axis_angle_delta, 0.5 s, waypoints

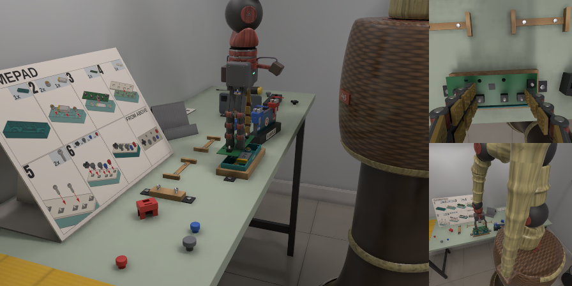R 469 52 72, 0 -1 -100, -41 -91 1, 75. Base. Camera 587 939 382, -6 -94 -35, -100 6 0

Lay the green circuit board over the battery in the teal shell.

position: 0.0 -0.1 -0.3; rotation: -0.80 -0.29 0.53 0.1; gripper: 6.9
base: 0.0 0.0 0.0
